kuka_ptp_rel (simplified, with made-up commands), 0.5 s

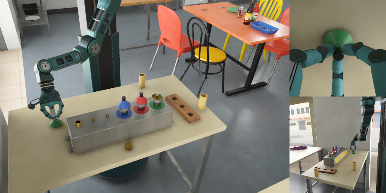R joints 85 29 64 37 -76 111, 187 -481 50, 0 0 -100, -94 34 0, 16, tips 0 -15 153, 15 9 153, -15 8 153. Torso joints 752. Base. Camera 1113 -775 831, -58 56 -59, 68 74 3

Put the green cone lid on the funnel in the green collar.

PTP_REL {A1 0.03, A2 0.17, A3 -1.28, A4 0.19, A5 0.87, A6 -0.71}
GRIP(0.0)
SET_thumb({thumb_x 0.0, thumb_y 9.6, thumb_z -6.0})
SET_index({index_x -11.2, index_y -6.6, index_z -7.8})
SET_middle({middle_x 11.3, middle_y -6.7, middle_z -7.9})
